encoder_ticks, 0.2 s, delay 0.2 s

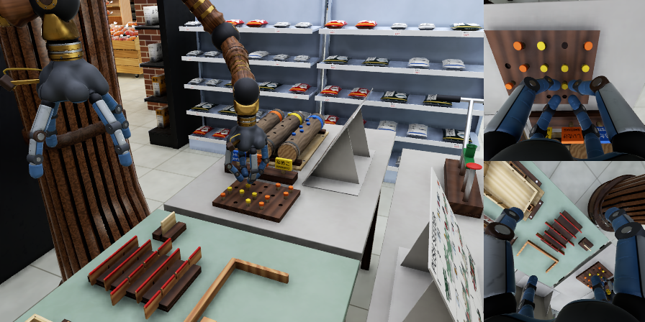R joints 91 60 -102 125 59 -97 -55, 474 -423 339, 0 0 -100, 0 100 0, 195, tips 0 -110 179, 109 0 179, 0 109 179, -109 0 179. L joints 41 40 -102 85 39 -78 101, 574 86 71, 0 0 -100, -68 -73 0, 28, tips 0 24 179, 24 0 179, 0 -24 179, -24 0 179. Torso joints 642. Base. Camera 1100 -882 621, -45 79 -41, 87 48 -2
3088,2736,883,3470,2717,940,1419,195,0,-110,179,109,0,179,0,109,179,-109,0,179,2519,2499,889,3010,2497,1161,3199,28,0,24,179,24,0,179,0,-24,179,-24,0,179,642,0,0,2048

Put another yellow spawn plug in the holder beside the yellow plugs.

3088,2736,883,3469,2717,940,1419,195,0,-110,179,109,0,179,0,109,179,-109,0,179,2514,2492,891,2990,2493,1175,3191,20,0,19,177,17,0,176,0,-17,176,-17,0,176,642,0,0,2048
